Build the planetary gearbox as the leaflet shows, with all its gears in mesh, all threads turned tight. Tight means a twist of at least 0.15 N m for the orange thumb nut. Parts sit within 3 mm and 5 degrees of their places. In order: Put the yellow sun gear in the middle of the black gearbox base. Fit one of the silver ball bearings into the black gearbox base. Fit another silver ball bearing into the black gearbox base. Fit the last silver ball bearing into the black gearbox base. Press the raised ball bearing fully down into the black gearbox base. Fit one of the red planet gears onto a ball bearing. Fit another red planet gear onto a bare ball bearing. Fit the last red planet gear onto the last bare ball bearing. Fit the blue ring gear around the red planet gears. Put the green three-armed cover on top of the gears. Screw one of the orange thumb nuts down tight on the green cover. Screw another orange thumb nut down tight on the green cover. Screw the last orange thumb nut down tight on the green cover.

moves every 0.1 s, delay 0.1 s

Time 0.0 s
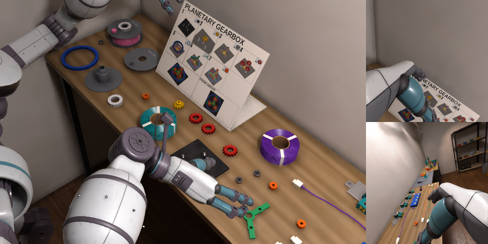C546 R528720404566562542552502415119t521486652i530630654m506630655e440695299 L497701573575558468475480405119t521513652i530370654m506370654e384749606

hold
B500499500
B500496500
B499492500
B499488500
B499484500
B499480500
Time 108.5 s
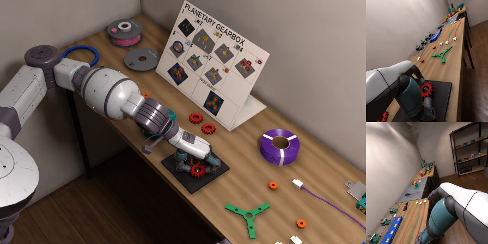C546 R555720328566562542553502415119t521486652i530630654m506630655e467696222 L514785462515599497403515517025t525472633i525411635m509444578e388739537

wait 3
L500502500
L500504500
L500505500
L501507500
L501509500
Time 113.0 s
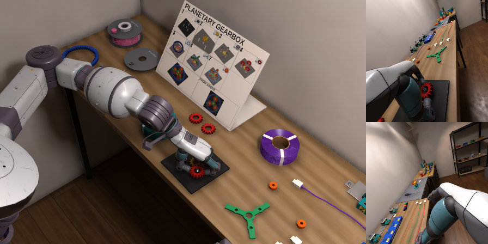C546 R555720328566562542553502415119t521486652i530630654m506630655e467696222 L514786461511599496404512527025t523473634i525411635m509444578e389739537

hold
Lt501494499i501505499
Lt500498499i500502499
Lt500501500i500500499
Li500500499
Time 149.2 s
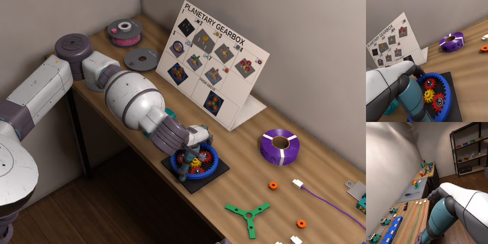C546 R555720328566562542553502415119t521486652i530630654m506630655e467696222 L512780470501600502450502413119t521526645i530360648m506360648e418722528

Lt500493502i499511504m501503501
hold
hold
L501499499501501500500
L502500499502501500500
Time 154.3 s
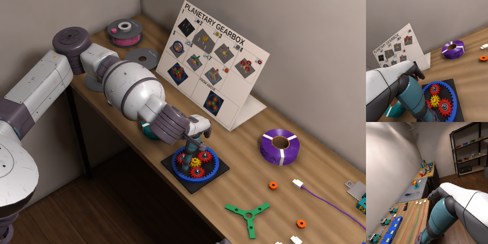C546 R555720328566562542553502415119t521486652i530630654m506630655e467696222 L513767470501600504450504414086t522514652i522371653m508445597e418715527

hold
hold
hold
L504500496t499493502i499508502
L507500491t500490502i500511502
L510500487t500487501i500513501e515491491
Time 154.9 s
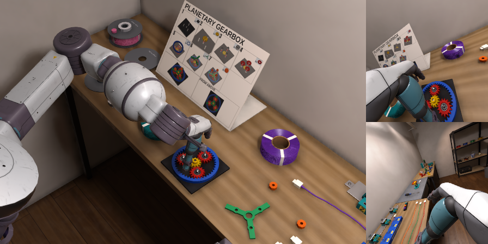C546 R555719328566562542553502415119t521486652i530630654m506630655e467696222 L514767469501600504450504414080t521511653i521375654m508446593e419715527

L511500485t500488500i500512500e516483489
L512500483500499500500t500490500i500511500e519485487
L513500481t500491500i500510500e520490487
L514501480t500491499i500511494e521488486
L516499479t500490495i501511488e520483484
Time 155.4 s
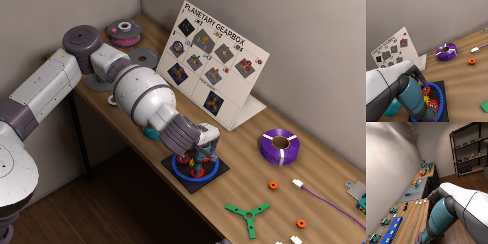C546 R555720328566562542553502415119t521486652i530630654m506630655e467696222 L520767460501600504450504413053t522494653i522394655m508446593e428710522

L516499478t501489489i502510484e521486483
L515500478t502489484i503509486e522495483
L515501478500499500500t502493486i502509492e522498483
L516501478t501493490i501509497e520490482
L516501478t501492495e520482478
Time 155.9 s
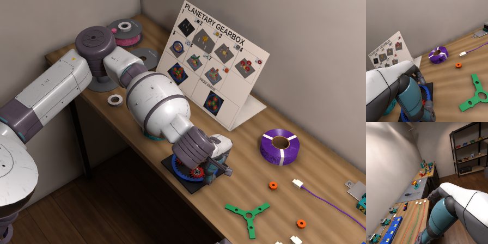C546 R555720328566562542553502415119t521486652i530630654m506630655e467696222 L528767449501600504451504413029t524478637i525411636m508446593e440705513

L516501478t500490498i501505500e519486479
L516502478499500499500t500501501i500501499e519494480
L515504478t500501499i501503498m500500497
L515506479t500500499i500501500m501500500
L515508480500499500500t500496499m500500501
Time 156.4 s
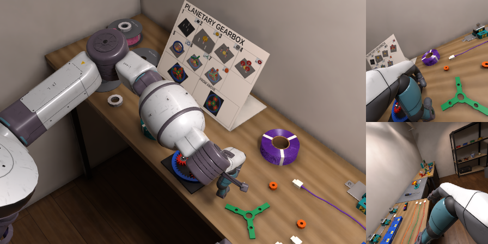C546 R555720328566562542553502415119t521486652i530630654m506630655e467696222 L536769437501600503451503413020t524472634i526417634m508446592e450700502

L515509480t500495500
L514512480t500499500i500501500
L512515483t500498499i500503499m500500498e515507483
L510516487t500498500i500499500m500500499e512505486
L507517491t500498500i500501500
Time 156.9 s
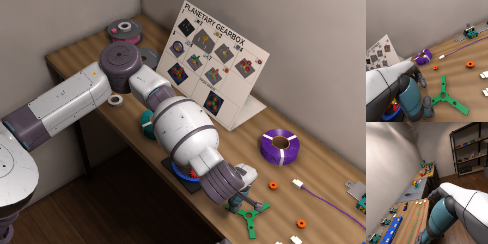C546 R555720328566562542553502415119t521486652i530630654m506630655e467696222 L544775428501600503452503412015t524468633i526419635m508446592e459704493

L505517494i500498501m500500501
L503516496499499499500i500499500
L501515498
L500514499
L500512500
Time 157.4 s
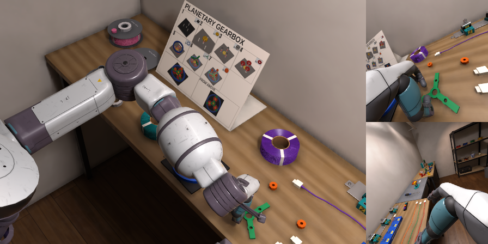C546 R555720328566562542553502415119t521486652i530630654m506630655e467696222 L546783425501600503453503412014t524466633i526417635m508446593e463708490

L500508500
hold
L500501500
hold
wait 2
L498502501
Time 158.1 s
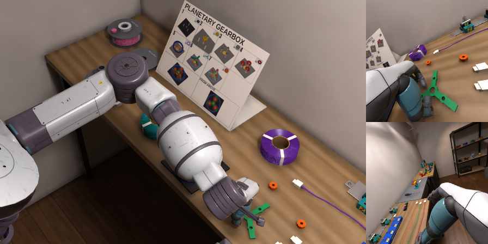C546 R555720328566562542553502415119t521486652i530630654m506630655e467696222 L546786425501600503453503412014t524466633i526417635m508446593e463711490

L498504501
L498505500
L499506500e501498498
L500506500e500500500
L500505500e501502499
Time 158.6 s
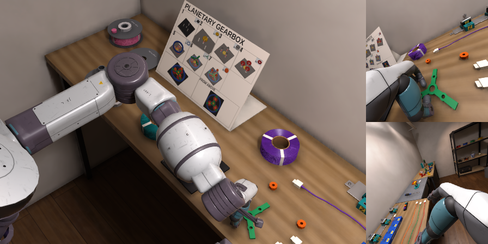C546 R555720328566562542553502415119t521486652i530630654m506630655e467696222 L545788426501600503453503412014t524466633i526417635m508446593e463711490

L500505500
L500503500
L500500500
hold
hold
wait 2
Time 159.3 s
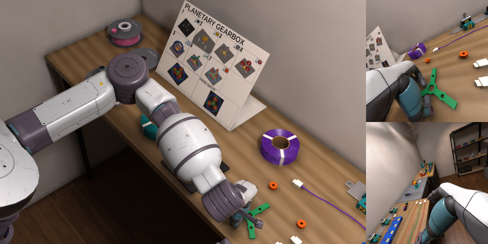C546 R555720328566562542553502415119t521486652i530630654m506630655e467696222 L545789425502600503453503412014t524466633i526417635m508446593e463712490

hold
L500502500
L500503499t500499500i500501500
Lt500495500i500504500
hold
Li500504501
Li500504501
Li500504501
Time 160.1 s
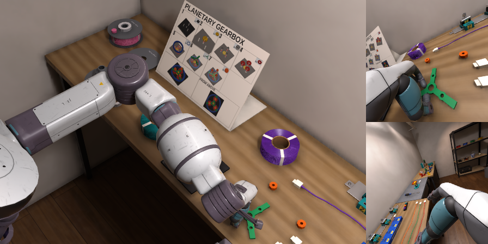C546 R555720328566562542553502415119t521486652i530630654m506630655e467696222 L545789425502600503453503412008t524462633i526421635m508446593e463712490

L500503500500501501500t500499500i501505500
Lt500498500i501505500
Lt500497501
Lt500501500i500499500
Lt500499499i500501499m500500499
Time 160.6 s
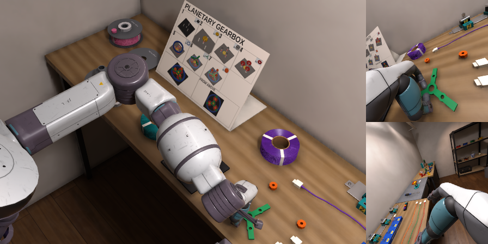C546 R555720328566562542553502415119t521486652i530630654m506630655e467696222 L545789425501600503452503412004t524460633i527426635m508446593e463712490

Lt500497498i500504498m500501496
Lt501495498i501505498
Lm500500496
L500500500t501494499i501505499m500500496
L500494500m500500496
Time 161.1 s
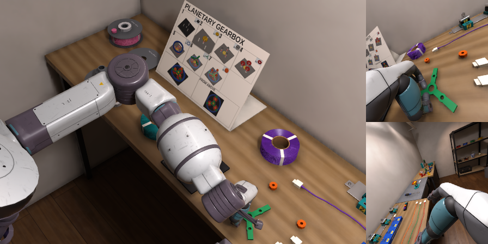C546 R555720328566562542553502415119t521486652i530630654m506630655e467696222 L545790425501600503452503412002t524459632i527427634m508446589e463712490

L500485501m500500496
L496475505500499500500t501494498i501506498m500500496
L490470511500498500500e489481510
L482474522500498500500t501493497i501507497m500500496
L475482531500498500500
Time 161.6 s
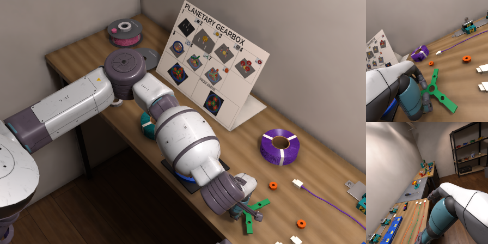C546 R555720328566562542553502415119t521486652i530630654m506630655e467696222 L543781427501600503453503412001t524459633i528428635m509446583e461707492

L471492537500498500500e470496534
L471496538500498501500m500498498e468495532
L470499538500498501500e467498531
L470499537500498501500e466500530
L470499537500498500500e464500529
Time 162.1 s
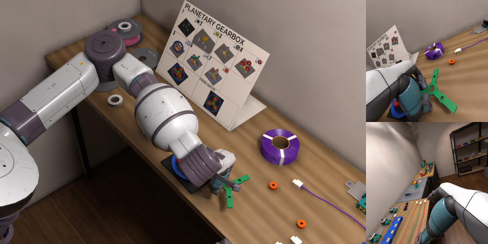C546 R555720328566562542553502415119t521486652i530630654m506630655e467697222 L529776445501600502456503410002t524459633i527428635m508445579e445704508

L470500538500498500500e463500527
L470502538500498501500e463502525
L471500536500498501500e462503524
L475501531500498501500e466503520
L480504525501498500500e473503515
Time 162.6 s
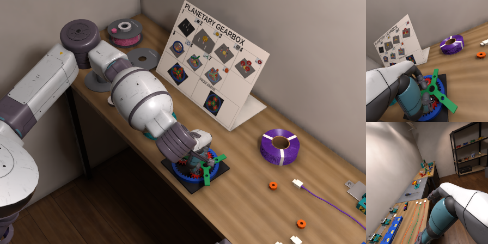C546 R555719328566562542553502415119t521486652i530630654m506630655e467696222 L513776464501600502459503409002t524459633i527428635m508444579e425705523

L487507516501498500500
L494508508
L498507503500499501500
hold
hold
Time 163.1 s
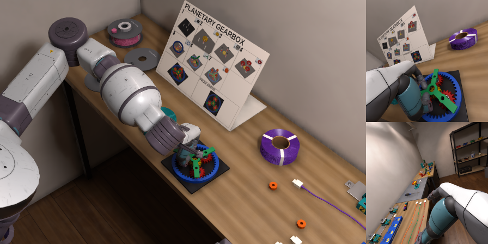C546 R555720328566562542553502415119t521486652i530630654m506630655e467697222 L507779472501600503462503408002t524459633i527428635m508444579e416707527

hold
L500500500500499499500
L499502501499496497500
L499503502498494496500
L499502502498494496500
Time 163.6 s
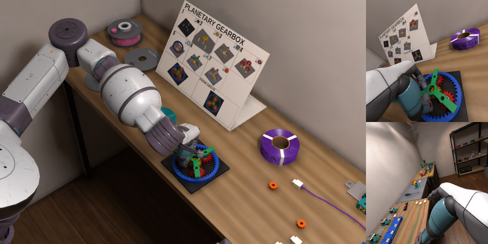C546 R555720328566562542553502415119t521486652i530630654m506630655e467697222 L506779472503600502466503406002t524459633i527428635m508444579e416708527

L500502501499496497500
L500502500499498498500
L500503500
L500503500
L500503500
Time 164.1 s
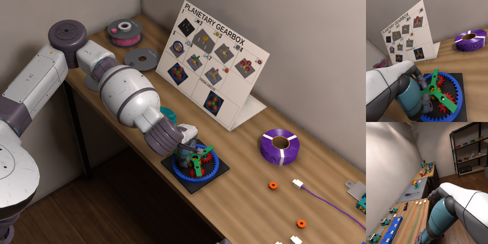C546 R555720328566562542553502415119t521486652i530630654m506630655e467697222 L507780473507600500471502404002t524459633i527428635m508444579e415709528

L500502500
L500502500
L500503500
L500504500
L500504500
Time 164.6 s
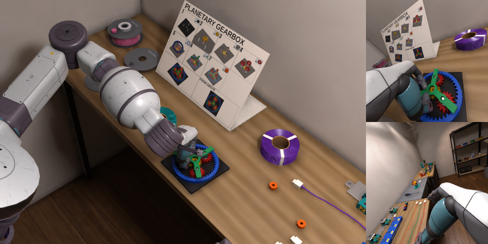C546 R555720328566562542553502415119t521486652i530630654m506630655e467697222 L506782473507600500471502404002t524459633i527428635m508444579e416710528

L500504500
L500505500
L500504500
hold
L500501500
